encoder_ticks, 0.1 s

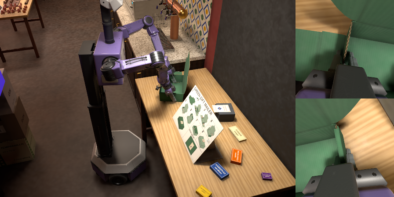R joints 106 -2 35 98 -99 -49 135, 492 -38 23, 42 -6 -91, -15 -99 0, 14. L joints 103 40 34 107 -125 -39 99, 518 219 23, 45 -6 -89, -14 -99 0, 27. Torso joints 810. Base. Camera 301 -1591 1279, -1 78 -62, 100 -1 -3
3250,2024,2451,3158,921,1486,3584,14,3225,2507,2440,3270,621,1600,3177,27,810,0,0,2048

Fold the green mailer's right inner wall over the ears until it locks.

3252,2018,2444,3162,893,1480,3608,12,3225,2505,2440,3266,624,1604,3172,27,809,0,0,2048
